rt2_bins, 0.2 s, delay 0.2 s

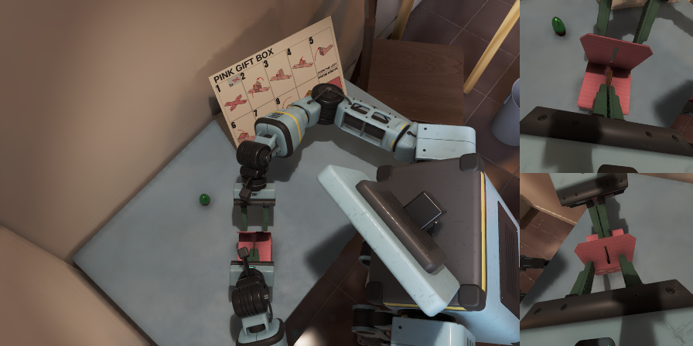R 530 -1 116, -12 69 -72, 99 17 0, 44. L 521 68 88, 13 -71 -70, -99 -16 -1, 2. Base. Camera 401 377 1321, 11 -41 -91, -98 -19 -4

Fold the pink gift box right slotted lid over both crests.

0 128 129 128 128 128 128 152 128 128 128 129 129 128 254 128 128 128
